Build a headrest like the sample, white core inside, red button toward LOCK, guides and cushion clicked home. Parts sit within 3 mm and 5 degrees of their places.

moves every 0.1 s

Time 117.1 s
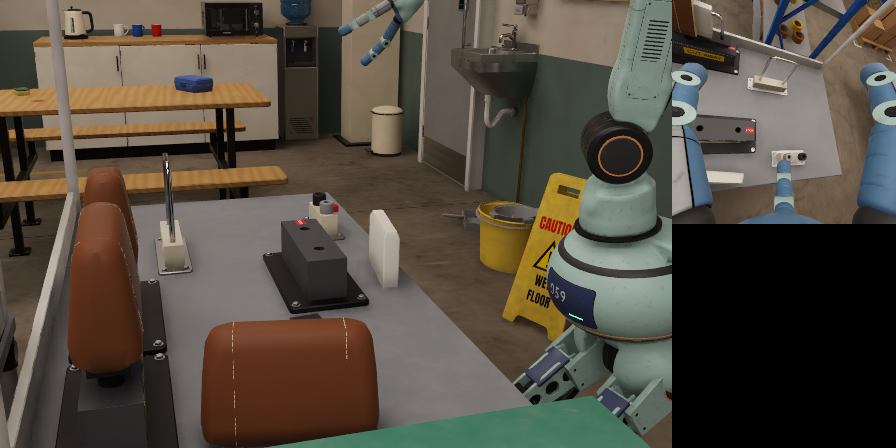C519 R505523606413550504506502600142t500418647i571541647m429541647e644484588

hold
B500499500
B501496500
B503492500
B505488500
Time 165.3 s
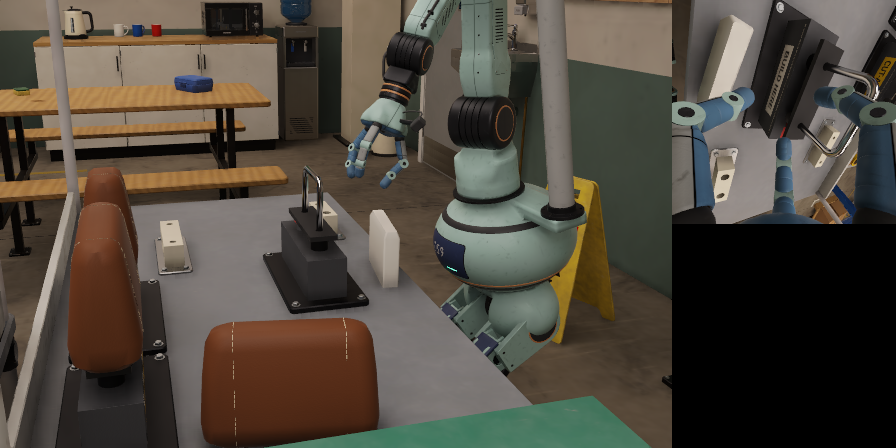C519 R515592596468590469408462486064t500460647i535520647m465520647e577484670

R511513503515472502500
R511513503516472500500
R511513502517472498500
R511514502517472496500
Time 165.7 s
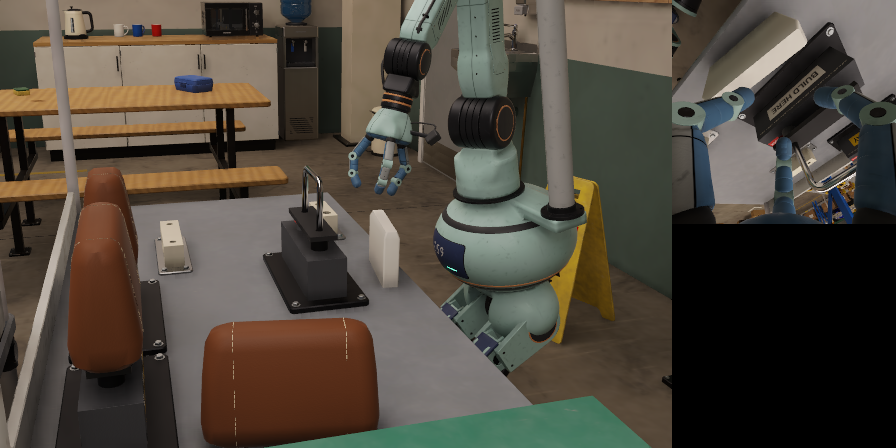C519 R520598598479596480424472442064t500460647i535520647m465520647e573484666

R511515502516473493500
R510516502515474491500
R509517502512476492500
R508518502510478493500
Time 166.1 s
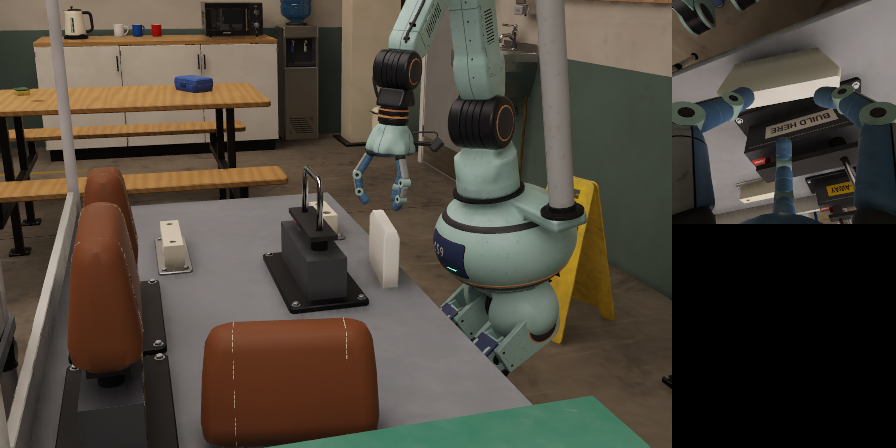C519 R525605599496600496450494414064t500460647i535520647m465520647e565485656

R506516501506483495500
R504513501503489497500
R502507501501494499500
hold
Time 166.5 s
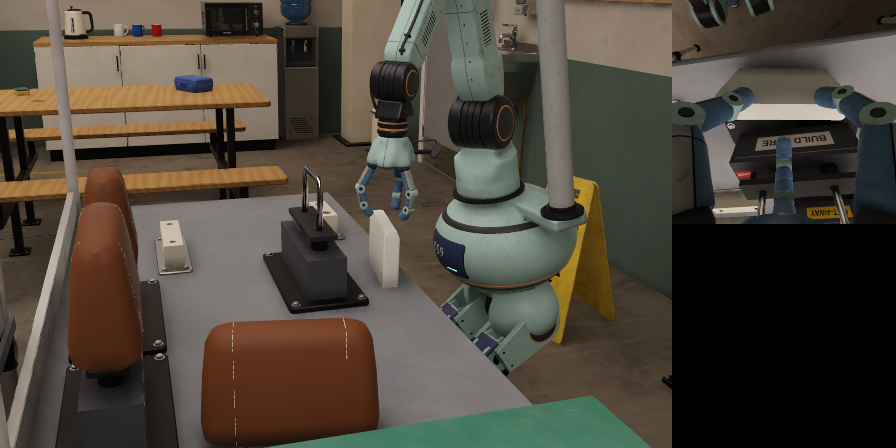C519 R527609599500600500463500407064t500460647i535520647m465520647e561486651

R500500500500500500500
hold
R500501500
R500505501
R499511502500501500500
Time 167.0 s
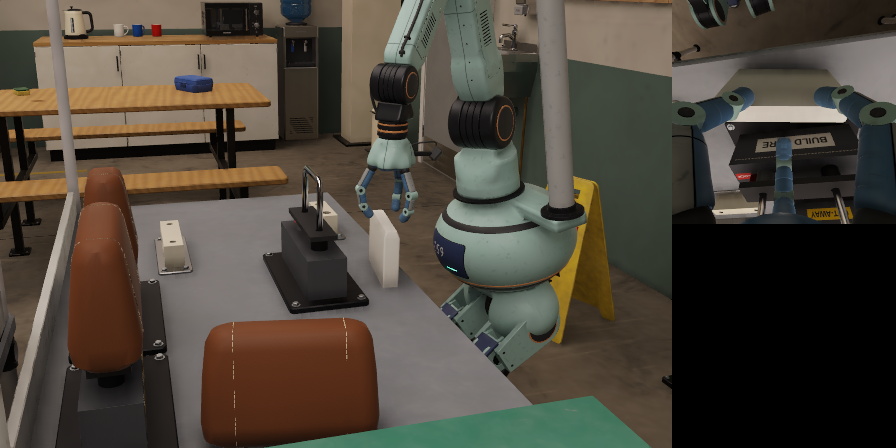C519 R527610600500600500463500407064t500460647i535520647m465520647e561486650

R499518501
R500523501
R500521501
R500514500
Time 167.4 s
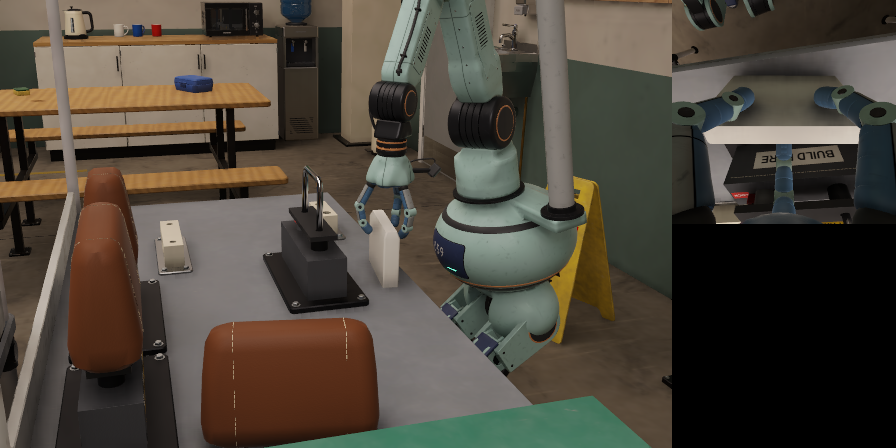C519 R527619600500600500462500407064t500460647i535520647m465520647e556488645

R500508500
hold
hold
hold
Rt500512500i490494500m511494500
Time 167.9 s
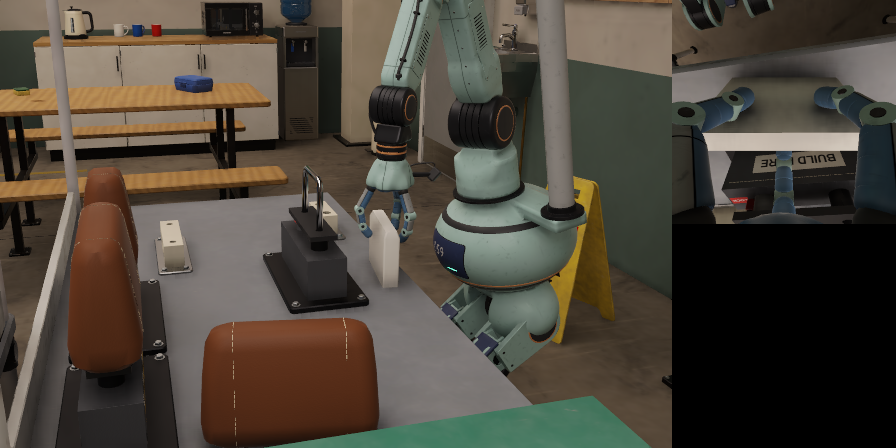C519 R527621600500600500462500407063t500461647i535520647m466520647e555489643

hold
Rt500512500i490494500m511494500
Rt500512500i489494500m511493500
Rt500501500m502498499
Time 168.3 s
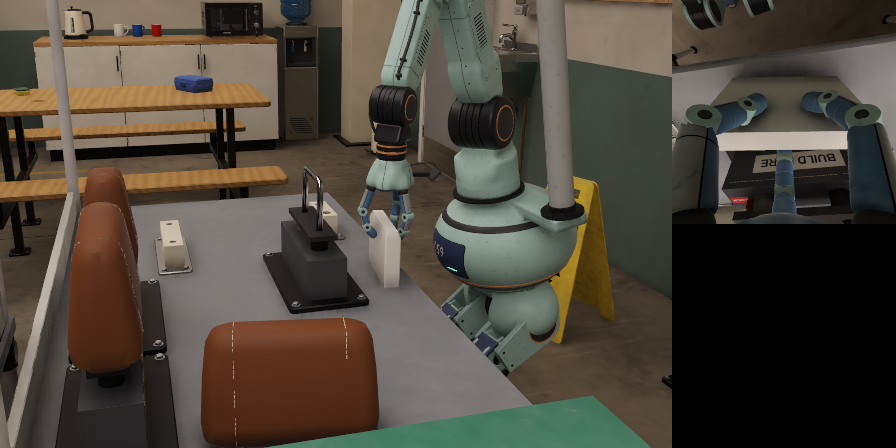C519 R527620600500600500462500407040t500474648i524513648m474516649e555489643

Rt500503498i496499498m506496497
Rm507495496
Ri499502498
R500496500
